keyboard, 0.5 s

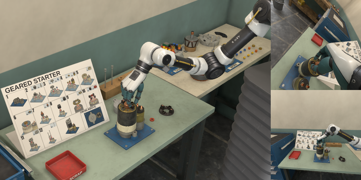R 36 914 1274, -1 100 0, -71 -1 -71, 9, tips 15 30 124, 15 64 126, 7 43 74, -10 40 66, -22 39 59. Base. Camera 1107, 3 56 83, 100 -5 0

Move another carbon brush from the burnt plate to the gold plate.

> d14 r7 w17 e1 index 0 1 0
